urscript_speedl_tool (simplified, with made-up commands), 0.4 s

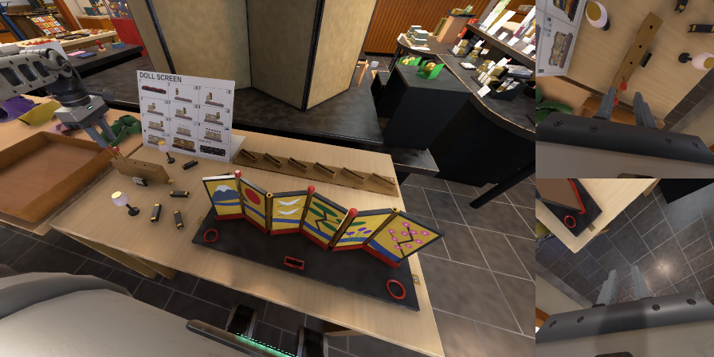R 510 242 139, 0 100 0, 65 0 76, 24. L -512 340 473, 0 100 -1, -1 -1 -100, 32. Base. Head 16 48. Camera 504, 0 74 67, 100 0 0

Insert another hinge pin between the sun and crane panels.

right: speedl(in_tool([0.000, 0.000, 0.000, 0.00, 0.00, 0.00]), a=5)
right: rq_move(197)
left: speedl(in_tool([0.000, 0.000, 0.006, 0.00, 0.00, 0.00]), a=5)
left: rq_move(182)
set_base([0.000, 0.000, 0.000])
set_head([0.00, 0.00])
